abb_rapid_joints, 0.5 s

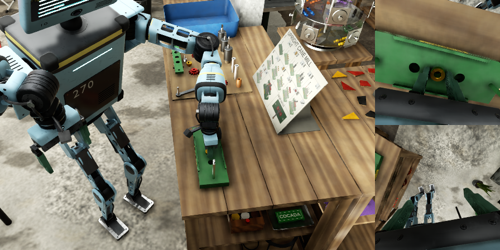R joints -1 136 33 110 132 -80 38, 407 -303 389, 0 0 -100, 0 -100 0, 110. L joints 94 31 -95 86 -102 77 -79, 523 163 42, 1 0 -100, -70 71 -1, 35. Torso joints 465. Base. Camera 999 -503 1012, -47 53 -71, 78 63 -4
T_ROB_R: MoveAbsJ [-1.0,135.8,32.6,110.1,131.7,-80.2,37.7], vmax, fine, tool0;
T_ROB_R: g_MoveTo 110.0;
T_ROB_L: MoveAbsJ [94.3,30.9,-94.7,85.7,-102.3,76.7,-78.6], vmax, fine, tool0;
T_ROB_L: g_MoveTo 35.5;
Set_torso [465.0];
Set_base [0.0,0.0,0.0];

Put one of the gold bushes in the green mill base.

T_ROB_R: MoveAbsJ [-0.9,135.7,32.6,110.1,131.7,-80.3,37.7], vmax, fine, tool0;
T_ROB_L: MoveAbsJ [96.0,31.9,-93.9,87.9,-101.2,78.7,-77.9], vmax, fine, tool0;
T_ROB_L: g_MoveTo 43.9;
